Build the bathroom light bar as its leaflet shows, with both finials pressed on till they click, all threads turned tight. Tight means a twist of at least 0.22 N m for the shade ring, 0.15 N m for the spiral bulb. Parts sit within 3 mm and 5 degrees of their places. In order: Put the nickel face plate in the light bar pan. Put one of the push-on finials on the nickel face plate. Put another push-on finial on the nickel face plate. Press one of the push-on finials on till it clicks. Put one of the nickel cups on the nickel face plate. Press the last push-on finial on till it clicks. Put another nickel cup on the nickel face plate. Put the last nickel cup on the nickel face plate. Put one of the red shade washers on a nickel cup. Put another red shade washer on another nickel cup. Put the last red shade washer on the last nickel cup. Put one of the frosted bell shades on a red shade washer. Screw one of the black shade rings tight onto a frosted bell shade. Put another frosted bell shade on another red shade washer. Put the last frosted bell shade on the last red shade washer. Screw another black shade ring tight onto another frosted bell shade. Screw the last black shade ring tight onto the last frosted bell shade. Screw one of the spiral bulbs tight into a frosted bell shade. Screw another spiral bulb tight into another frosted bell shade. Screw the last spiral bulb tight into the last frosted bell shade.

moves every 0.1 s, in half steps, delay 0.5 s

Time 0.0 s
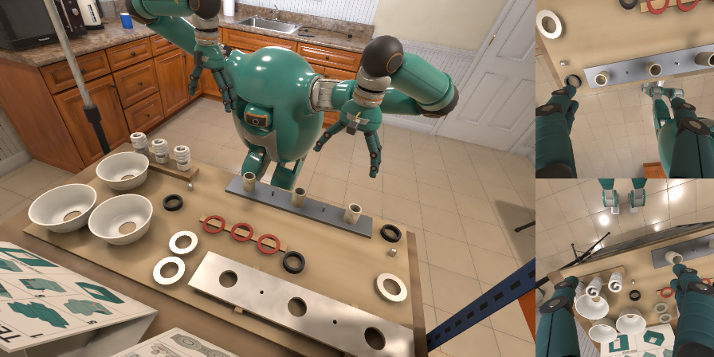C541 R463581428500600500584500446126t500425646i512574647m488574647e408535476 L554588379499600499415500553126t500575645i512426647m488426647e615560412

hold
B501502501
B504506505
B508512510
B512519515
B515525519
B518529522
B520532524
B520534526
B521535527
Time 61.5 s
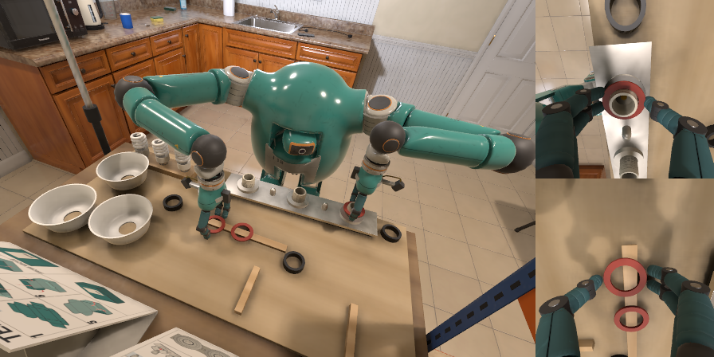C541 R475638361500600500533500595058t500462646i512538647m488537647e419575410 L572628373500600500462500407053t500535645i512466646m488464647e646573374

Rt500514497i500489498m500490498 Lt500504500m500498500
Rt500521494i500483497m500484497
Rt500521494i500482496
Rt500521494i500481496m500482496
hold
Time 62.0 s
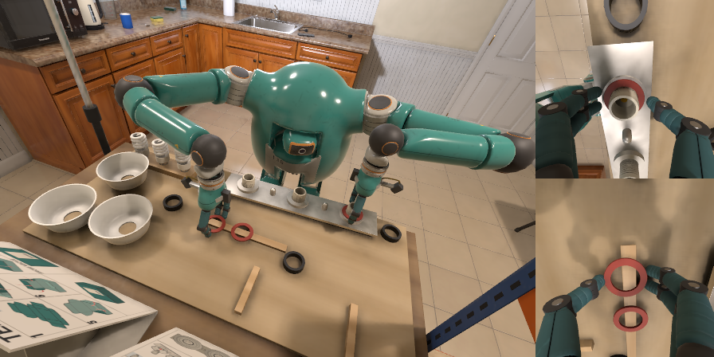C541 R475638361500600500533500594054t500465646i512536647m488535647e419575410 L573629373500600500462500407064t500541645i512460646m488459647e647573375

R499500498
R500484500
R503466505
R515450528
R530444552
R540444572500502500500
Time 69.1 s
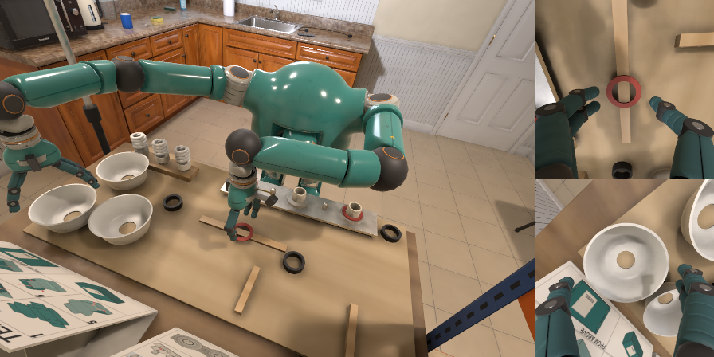C541 R381619361500600500578500563126t500416641i512583643m488583642e407570430 L495629355500600500460500408069t500544645i512458646m488457647e568579357

R499510503t500509508i500491506m500490506 L500508500
R499526506t500512510i500487508m500486508 L499524498
R500538504t500512510i500488507m500488507 L499534498
R499540503t500505504i500491505m500496502 L499534498
R501532502t500510507i500488508m500491506e497502507 L500528500t500491500i500509500m500508500
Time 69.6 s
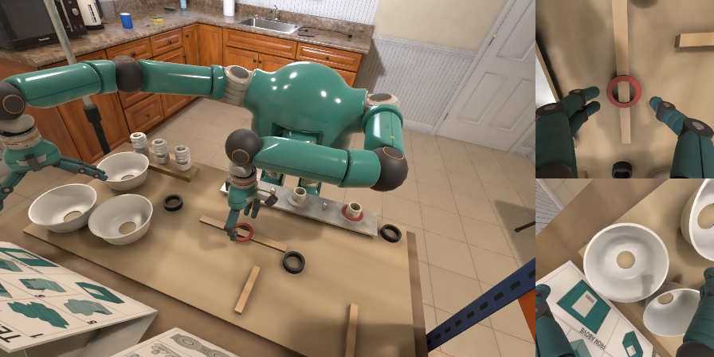C541 R381619361500600500578500563126t500398626i512602629m488603629e407570430 L495629355500600500460500408069t500544645i512458646m488457647e568579357

R500516500t500512508i500489508m500489508e499498503 L500514500t500497500i500502500m500502500
Rt500512508i500489507m500489508 Lt500491499i500507499m500507499
Rt500511505i500488504m500488506 Lt500484497i500513498m500514498
Rt500504501i500493502m500493503 Lt500478495i500517497m500518497
Rt500498499i500499501m500498501 Lt500481496i500516498m500516498
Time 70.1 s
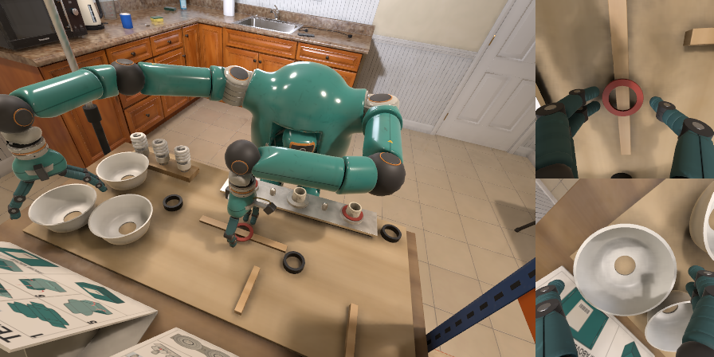C541 R381627362500600500578500563126t500411636i512587638m488589637e406572432 L494636354500600500460500408069t500544645i512458646m488458647e568582357

Rt500507503i500494503m500494503 Lt500480495i500517497m500518497
Rt500517506i500487505m500488505
R500494500t500524507i500483505m500483505 L500490500
R500480500i500483505 L503470501
R500470500t500524507i500480506m500481506 L521454515e518468496
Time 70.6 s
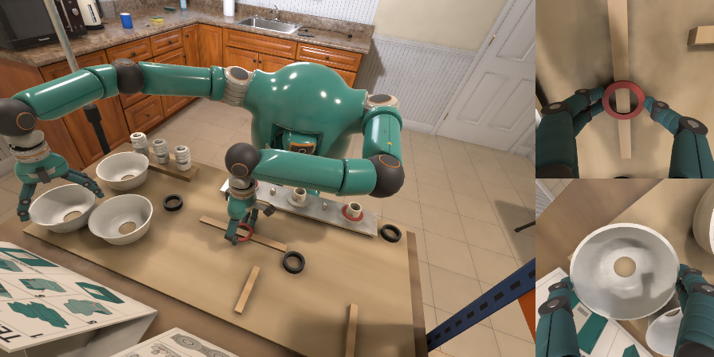C541 R381628362500600500578500563126t500421643i512576645m488577645e405572432 L494637354500600500460501408051t500534645i512466646m488465646e568583357

R500466500498500501500 L550448539
R501474502 L574450555500502500500
L586452562
L590458566
L593462570
L593472570502502499500
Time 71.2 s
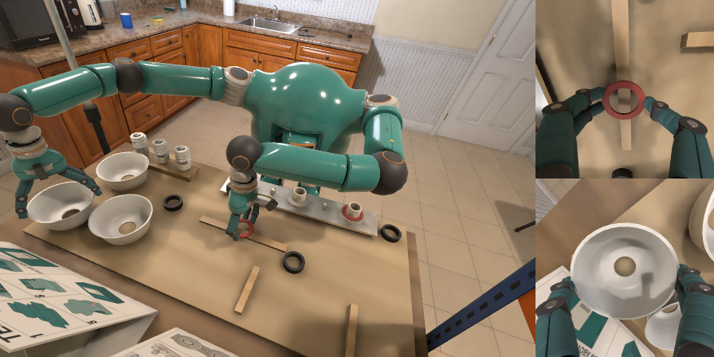C541 R381625361500600500578500563126t500423644i512575646m488576645e406571432 L496632355500600500460500408051t500534645i512466646m488465646e570580356

L588488566
Ri500481506m500483505 L570504553
L541520531
L517522516
L505512504
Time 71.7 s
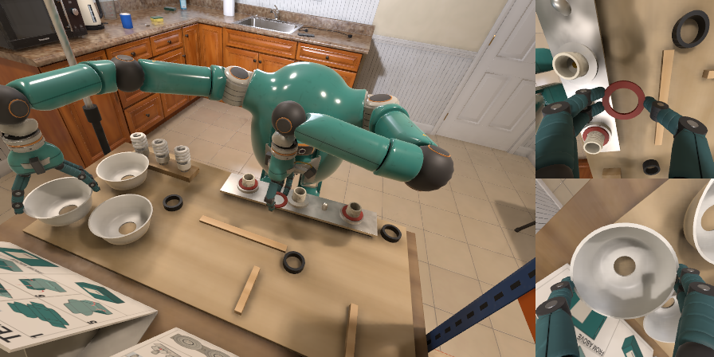C541 R381622362500600500578500563126t500422644i512575646m488575646e406570432 L519619373499600499459499409051t500534645i512466646m488465646e589573354

hold
hold
hold
hold
hold
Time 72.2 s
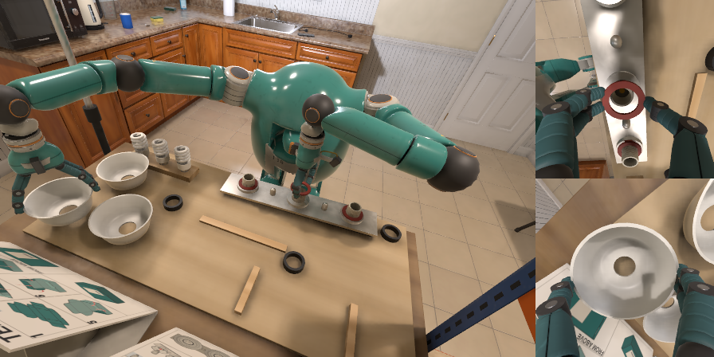C541 R381622362500600500578500563126t500422644i512575646m488575646e406570432 L534620384500600500459499409051t500534645i512466646m488465646e600573354

hold
L500508504
Rt500525507m500484505 L499514506
L499516506
L499516503
L500520500
L500522500t500485497i500512498m500513498
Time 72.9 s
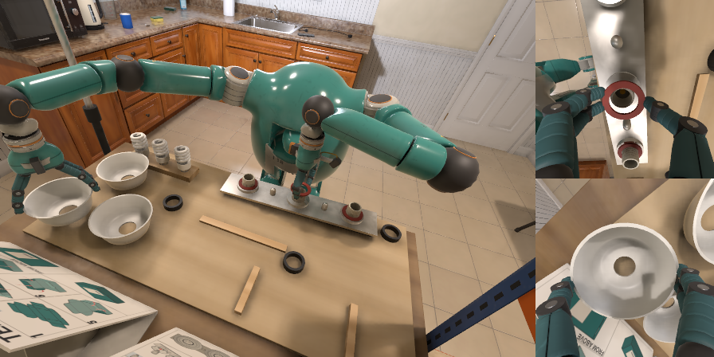C541 R381622362500600500578500563126t500422644i512575646m488575646e406570432 L534621384500600500459500409051t500534645i512466646m488465646e600573354

L501522502t500495499i500504499m500504499
L500518500t500501500i500499500m500499500
L500510500t500502500i500498500m500498500
Lt500503500i500497500m500497500
Lt500503500i500496500m500496500
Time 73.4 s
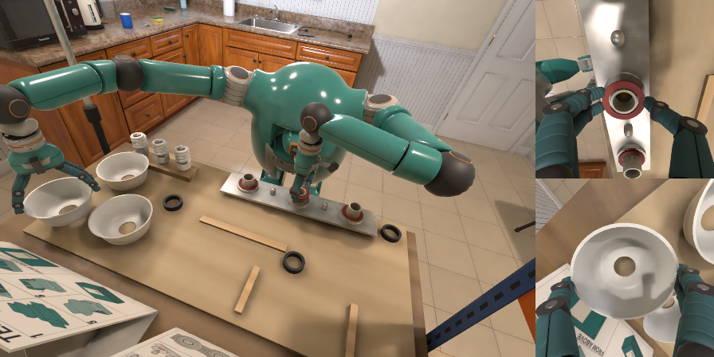C541 R381622362500600500578500563126t500423644i512575646m488576646e406570432 L533627385500600500459500409051t500534645i512466646m488465646e600577354

L500500500t500506500i500494500m500495500
Rt500526507i500482505
hold
hold
Li500499501
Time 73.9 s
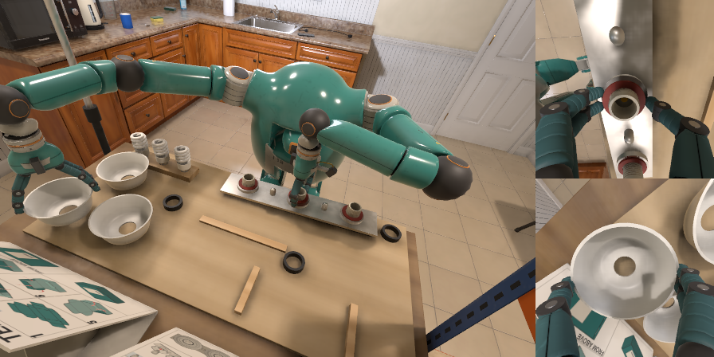C541 R381622362500600500578500563126t500423644i512575646m488576646e406570432 L533629385500600500459500409057t500537645i512463646m488462646e600578353

R500494500 L500496500
R500474500 L502480499
R506452501 L509462499t500499501m500500501
R527436502 L535448495t500495500i500504499m500504500
R553432505 L566446492t500499500i500502499m500502500
R587454507 L593466487t500493500i500505500m500505500
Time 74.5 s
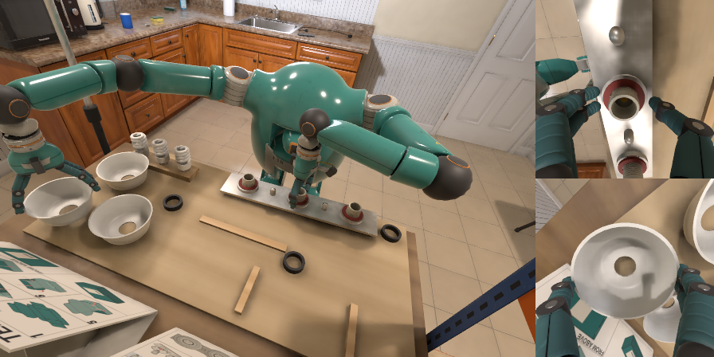C541 R381622362500600500578500563126t500423644i512576646m488576645e406570432 L533629385500600500459500409067t500543645i512458646m488458646e600578353

R617482510e493486523 L610488484t500501500i500500501m500499500
R628498510502500499500e497486518 L615498485502500499500m500499500
R629498512 L615500485i500499500
R629500512 L615502485503500501500e636480602
R631498510 L617502484e629464629
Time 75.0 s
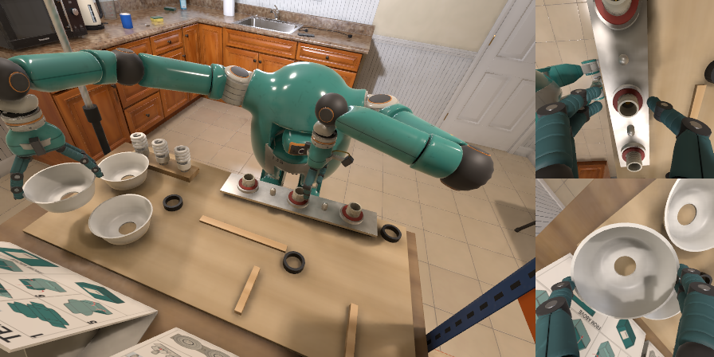C541 R389608362500600499578501563126t500423644i512576646m488576645e407566433 L543618384499600500459499409063t500540645i512460646m488460646e608572355

R628498510 L615504485e609452646
R628500510502502499500 L617508484
R626498509 L614510483500500500500
R628496510 L614510483
R628498510t500526507i500481506m500485505 L617512484500500500500
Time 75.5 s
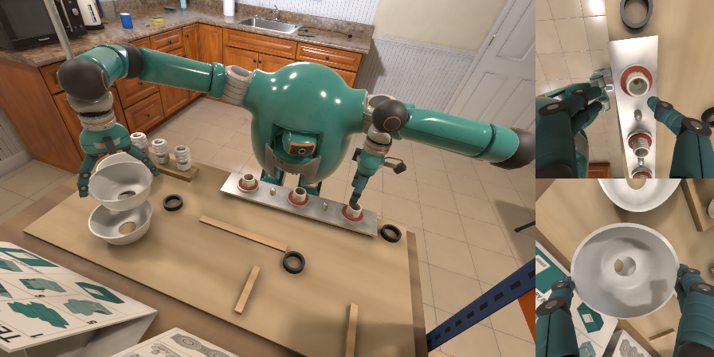C541 R424607364499600499578501563126t500423644i512576646m488576645e406562436 L575617379499600500458500409063t500540645i512460647m488460646e645570374

R628498510e545486437 L615512485500500500500
R628498510e556482435 L608512485e496476580
R627496508e564484432 L599512486e495488557
R627500508e573488431 L574510490500500500500e495494534
R627494508e580484436 L545502493e497494518
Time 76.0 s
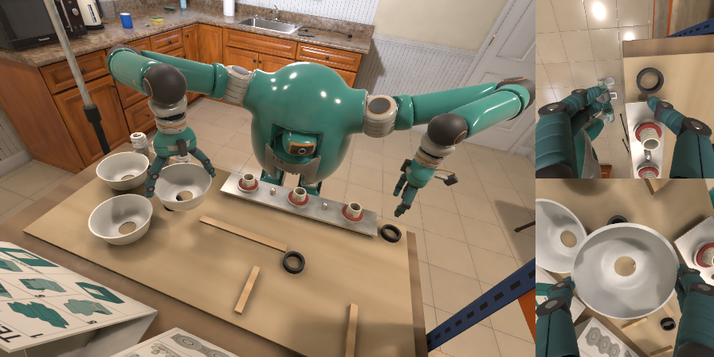C541 R459607367499600499579501562126t500423644i512576646m488576645e412561425 L607620375500600500458500409063t500541645i512460647m488460646e665554416

R627498511e589486438 L521502496e500498507
R626498509e597484444
R627500508500500500500e603486450
R627498508e608488459 L500500500
R626498509e611490466
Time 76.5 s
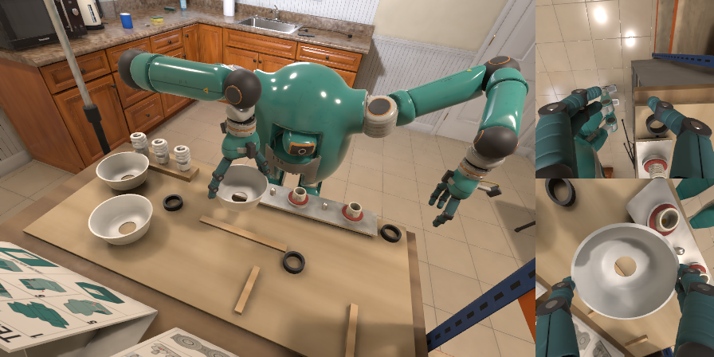C541 R494606369500600499578501562126t500423644i512576645m488576645e428557407 L632622371500600500459500409063t500541645i512460647m488460646e664547436

R628498510e616492475
R626500509e616494487
R626498509e619498495
R621498510499502498500e620500503
R611500509e609500512
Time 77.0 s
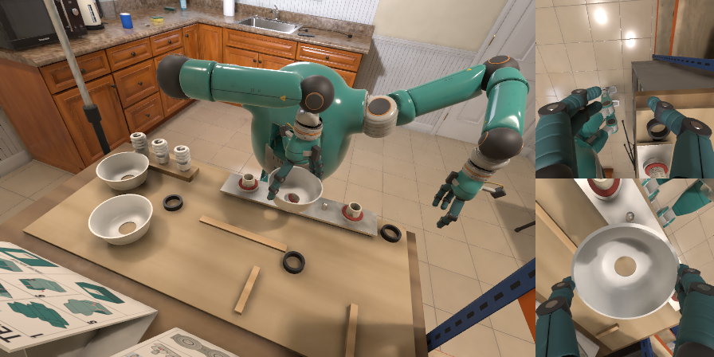C541 R529606371499600500579500562126t500423644i512576645m488577645e455554392 L634623371500600500458500409063t500541645i512460647m488460646e664547436

R576510505e577504511
R542516502
R516508499
R504504500
hold
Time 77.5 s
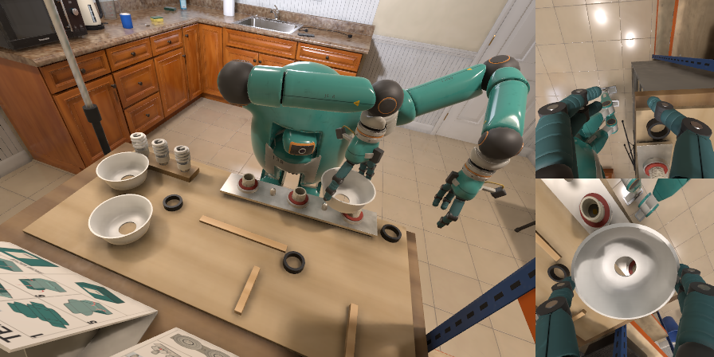C541 R566606374499600500579500561126t500423644i512576645m488577645e494552390 L634623371500600500459500409063t500541645i512460647m488460646e664547436

hold
hold
hold
hold
R498504497
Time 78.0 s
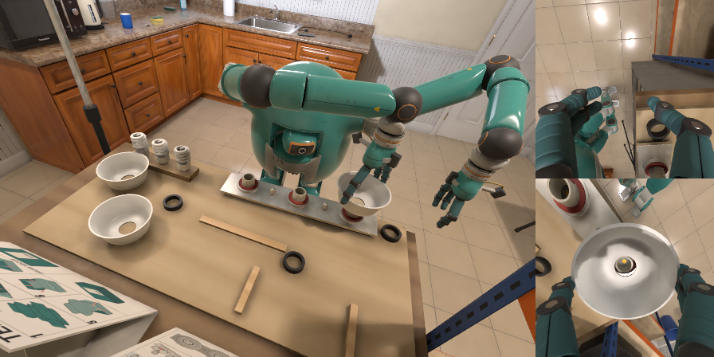C541 R572609374500600500579500561126t500424644i512576645m488577645e500554391 L634623371500600500458500409063t500541645i512460647m488460646e664547436

R497510495
R498514497
R499516498
R500522500
R500526500
R500524500
R500518500
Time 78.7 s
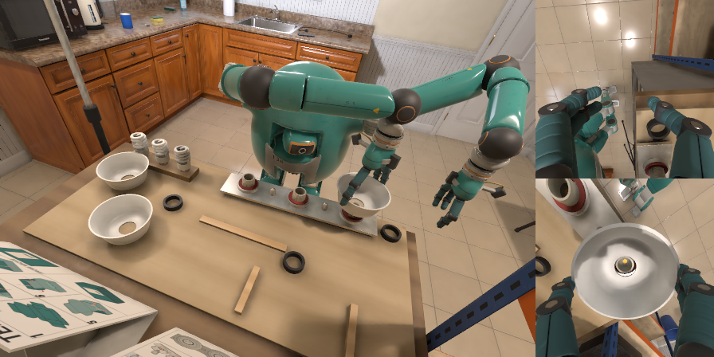C541 R572611373500600500579500561126t500424644i512576645m488577645e499555390 L634623371500600500458500409063t500541645i512460647m488460646e664547436

R500510500
hold
hold
Rt500513505i500490504m500493503
Rt500501500i500500501m500500501
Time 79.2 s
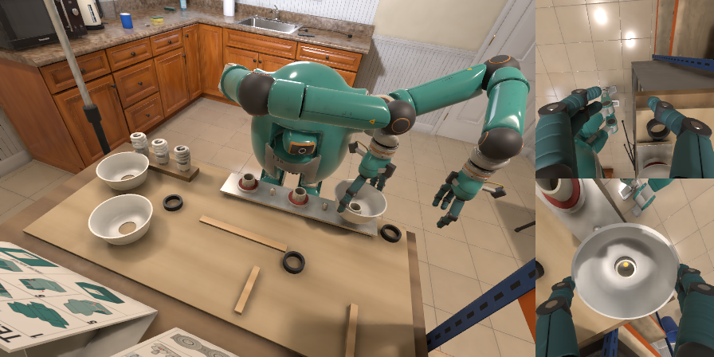C541 R572616373500600500579500561126t500424644i512576645m488577645e499558389 L634623371500600500458500409063t500541645i512460647m488460646e664547436

R500498500t500499499i500501499m500501499
Rt500497499i500502499m500502499
Rt500497499i500503498m500503498
R500496500t500492495i500507495m500507495
R498478501t500494496i500505497m500504497
R490460499t500499499i500500499m500499500 L497500499
R452464495500502500500t500497498i500503498m500503498e454474498 L478504495500496500500
R408480489m500503498e412480491 L455508488500492500500
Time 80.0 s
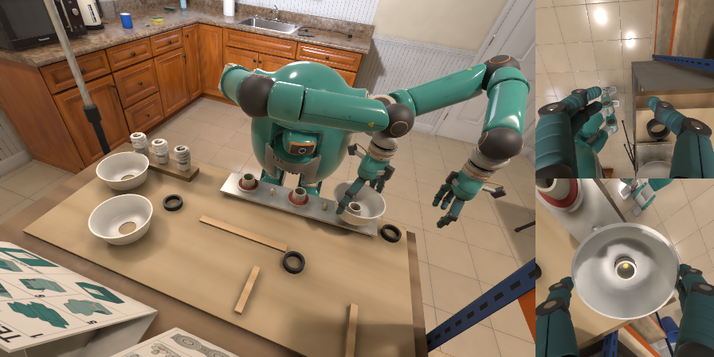C541 R572618373500600500579500561126t500420643i512579644m488579644e499559389 L634623371500600500458500409063t500541645i512460647m488460646e664547436

R382492484500504500500e388492490 L424512479500488500500
R377498484503504501500t500499499e382500496 L400514472499484498500
R377498484503504501500e386502505 L392516470499482498500
R377504484501504502500e386506514 L399518473500484500500
R375506484500504500500 L421512479500488500500
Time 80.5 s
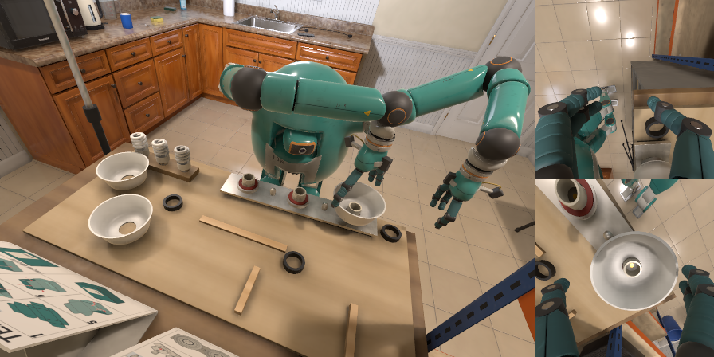C541 R565611372500600499580500561126t500414639i512584641m488584641e495555389 L631623370500600500460500408063t500541645i512460647m488460646e665547435

R375506484500506500500 L448506485500490500500
R375506484e397514538 L474504492
R376508485501504502500e404510546 L492502498
R376510485501504502500e411510550
R376514485501504502500e418514553
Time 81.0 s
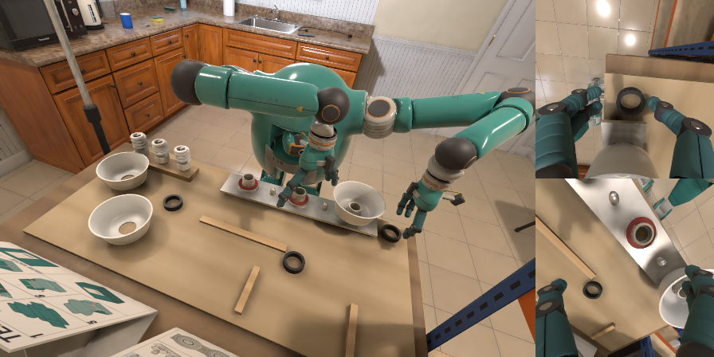C541 R528611368501600500582500557126t500413638i512586640m488586639e457556391 L603628363500600500474500403063t500541645i512460647m488460646e664561404

R376508483500504500500
R376506483500504500500
R377510484500506500500
R377508484e453508553
R376508483501504502500e459508551
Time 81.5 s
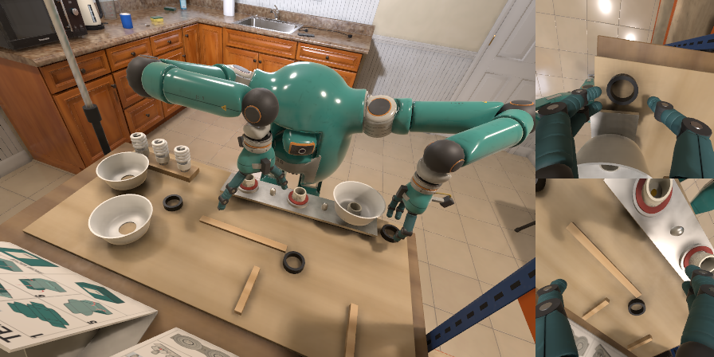C541 R496613364500600500584500554126t500413638i512586640m488586639e435559401 L599629362500600500477500403063t500541645i512460647m488460646e663563400

R376508483499504503500e464510548
R379510483498504501500e471508541
R379508483500506500500e477506535
R382508484e485508526
R393508486498504501500
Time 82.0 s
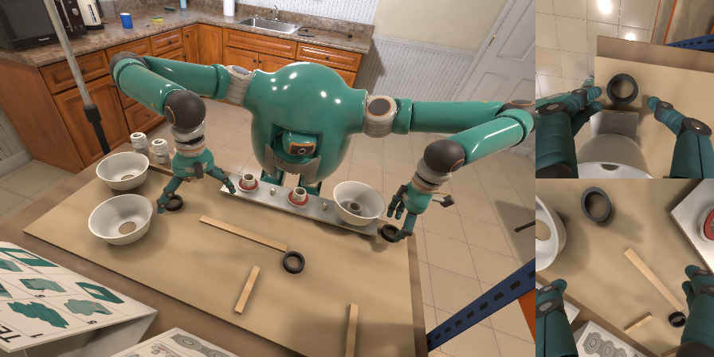C541 R462616360501600500586499551126t500413638i512586640m488586639e417563417 L599628362500600500477500403063t500541645i512460647m488460646e663563400

R417506488
R448506492
R475502497
R492500498
R499498498501502502500
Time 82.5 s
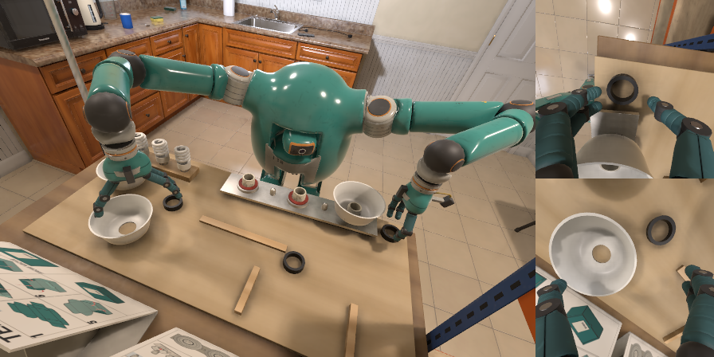C541 R429618356501600501588499547126t500413638i512586640m488586639e409565427 L599628362500600500477500403063t500541645i512460647m488460646e663563400

hold
hold
hold
R500518500 L504516502
R500536500 L506532501t500496500i500504500m500504500
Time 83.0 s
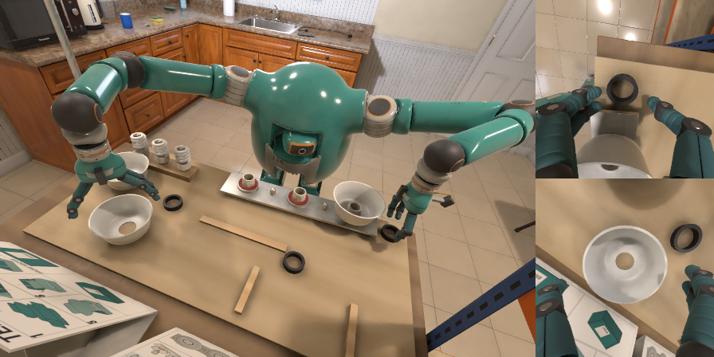C541 R419619355500600500589500546126t500413638i512586640m488586639e408566429 L600628362500600500477500403063t500541645i512460647m488460646e663563400

R500544500 L503536501t500489500i500511500m500511500
R500536500t500504502i500495503m500495503 L501530502t500495500i500504500m500504500
R500524500t500511507i500487507m500487507 L501518502i500502500m500502500
Ri500487507m500487507 L500506500t500499500i500501500m500501500
Rt500510505i500489504m500489504 Lt500490498i500508499m500508499
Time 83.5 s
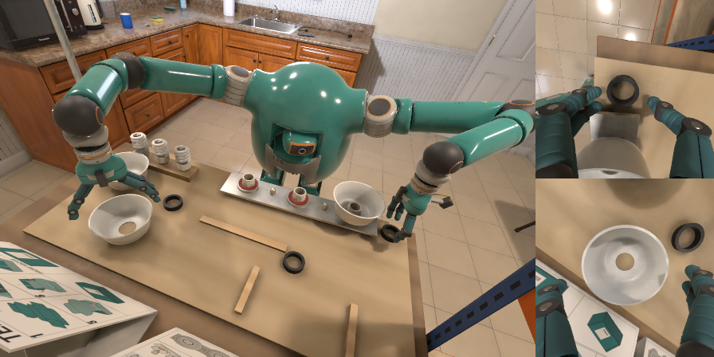C541 R419621355500600500589500546126t500413638i512586640m488586639e408567428 L600631362500600500477500403063t500540645i512460647m488460646e663563400

Rt500504501i500501499m500501499 Lt500482496i500514497m500514498
Rt500505502i500497501m500497501 L500500500t500479494i500517496m500516496
Rt500514505i500489504m500490504 L500498500
Rt500519506i500482506m500483506 L500486500t500479494i500518496m500516496
R501498502 L500472500
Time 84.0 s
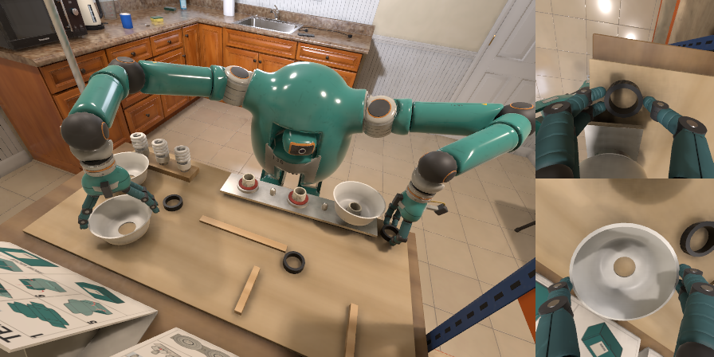C541 R419628355500600500589500546126t500421643i512577645m488576645e408570428 L600636362500600500477500403050t500534645i512467647m488467646e663564399

R506482501t500525508i500477507m500478507 L500470500
R517464504i500478506m500479506 L500474500
R551454513t500526508i500479506m500480506e503474505 L502484499
R583458524500498500500m500481505e503472505
R603464530 L501500502
